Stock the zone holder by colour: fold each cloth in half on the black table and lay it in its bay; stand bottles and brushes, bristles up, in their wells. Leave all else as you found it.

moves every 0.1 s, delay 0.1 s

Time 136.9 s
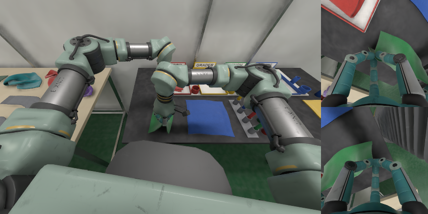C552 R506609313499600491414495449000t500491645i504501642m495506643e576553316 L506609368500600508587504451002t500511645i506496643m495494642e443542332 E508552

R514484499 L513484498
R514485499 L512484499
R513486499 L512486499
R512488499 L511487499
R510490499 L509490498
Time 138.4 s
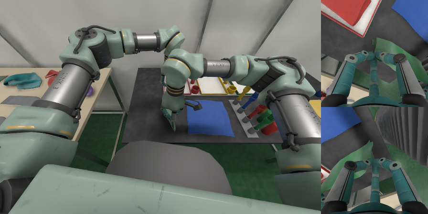C552 R514602314499600491414495449000t500491645i504501642m495506643e583548314 L513602369500600508587505451002t500511645i506496643m495494642e450537332 E508552

hold
hold
hold
hold
hold
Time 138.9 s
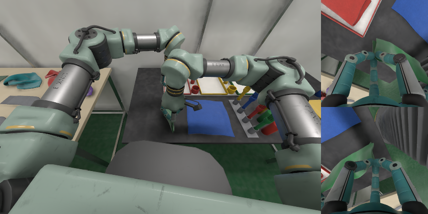C552 R514602313499600491414495449000t500491645i504501642m495506643e583548314 L513602369500600508587505451002t500511645i506496643m495494642e450537332 E508552

hold
hold
hold
hold
hold
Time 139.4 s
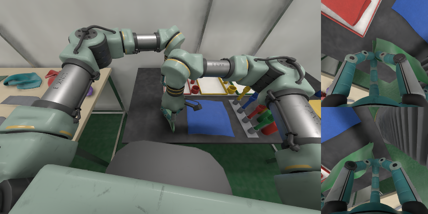C552 R514602313499600491414495449000t500491645i504501642m495506643e583548314 L513602369500600508587505451002t500511645i506496643m495494642e450537332 E508552

hold
hold
hold
hold
hold
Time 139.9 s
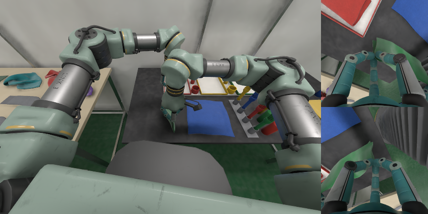C552 R514602313499600491414495449000t500491645i504501642m495506643e583548314 L513602369500600508587505451002t500511645i506496643m495494642e450537332 E508552

hold
hold
hold
hold
hold
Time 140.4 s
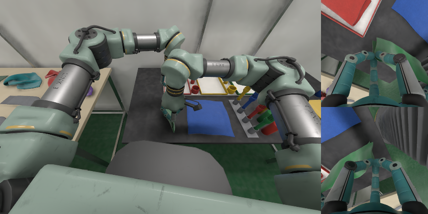C552 R514602313499600491414495449000t500491645i504501642m495506643e583548314 L513602369500600508587505451002t500511645i506496643m495494642e450537332 E508552

hold
hold
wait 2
R498502499 L499502499
R497505498 L498506499
R495509498 L496510500
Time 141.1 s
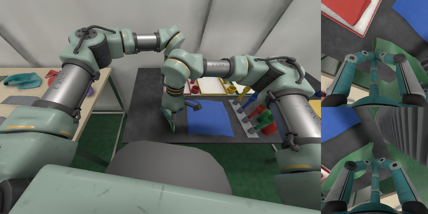C552 R513603313499600491414495449000t500491645i504501642m495506643e583549314 L513602369500600508587505451002t500511645i506496643m495494642e450538332 E508552

R494511498 L494512500
R493512498 L492512500
R492512498 L491511499
R491510498 L490510499
R489509498 L489509498
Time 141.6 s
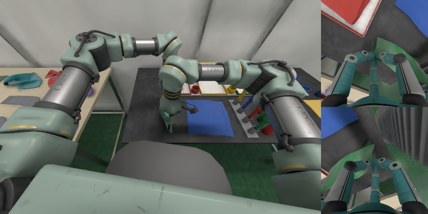C552 R511607313499600491414495449000t500491645i504501642m495506643e580552315 L510607369500600508587504451002t500511645i506496643m495494642e447541332 E508552

R487508498 L487508499
R485507498 L484507499
R483507499 L483506499
R482506499 L482506499
R481507499 L481507498
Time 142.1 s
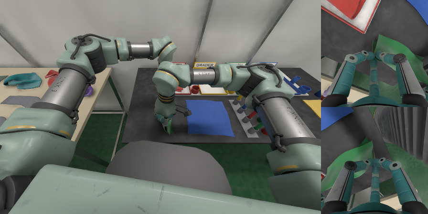C552 R505611313500600491414495449000t500491645i504501642m495506643e574555316 L504611369500600508587505451002t500511645i506496643m495494642e442542332 E508552

R481508498 L481508498e484509499
R481509498 L481509498e484511499
R481510498 L481510498
R481511499 L480511499
R480512499 L480512499
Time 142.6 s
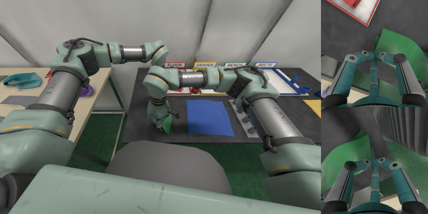C552 R498615313500600491414495449000t500491645i504501642m495506643e567558317 L497615369500600508587504451002t500511645i506496643m495494642e434546332 E508552

R480513499 L480513498
R480513499 L480513498
R481514498 L481513498
R483514499 L482513499
R484514498 L484514499
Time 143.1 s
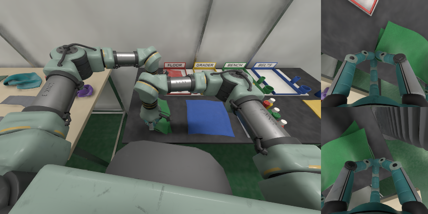C552 R490621313500600491414495449000t500491645i504501642m495506643e559562317 L489621369500600508587504451002t500511645i506496643m495494642e428549330 E508552

R485515499 L485515499
R485516498 L485516498
R486516499 L485516498
R486516498 L486516498
R487516499 L487516499
